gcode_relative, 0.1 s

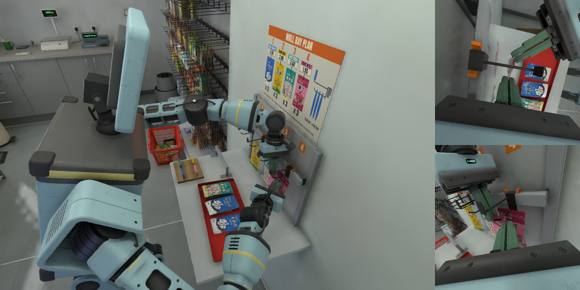R 604 -94 1025, 75 64 -17, 65 -76 0, 2. L 617 -35 1037, -7 -28 -96, -100 5 6, 2. Base. Camera 207 -622 1674, 24 77 -59, 96 -29 0

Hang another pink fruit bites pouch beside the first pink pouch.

T1 G91 G1 X4.4 Y-0.3 Z0.6 A0.0 B0.0 C0.0 S0.6
T2 G91 G1 X2.2 Y0.2 Z-1.0 A-0.1 B-0.7 C1.9 S0.0
